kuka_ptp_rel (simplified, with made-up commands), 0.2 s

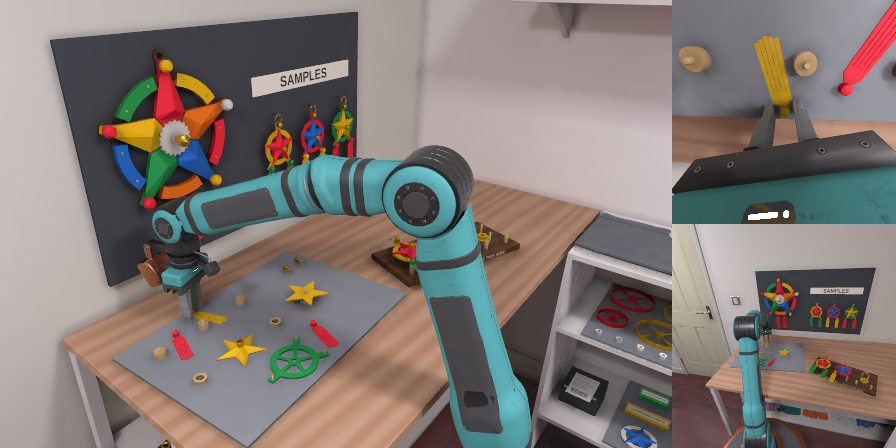R joints 3 13 98 0 68 -6, 771 -39 24, 0 0 -100, -6 100 0, 26. Camera 85 719 708, 36 -82 -44, -92 -39 -1

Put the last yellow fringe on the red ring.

PTP_REL {A1 0.02, A2 0.01, A3 0.04, A4 0.01, A5 -0.03, A6 -0.27}
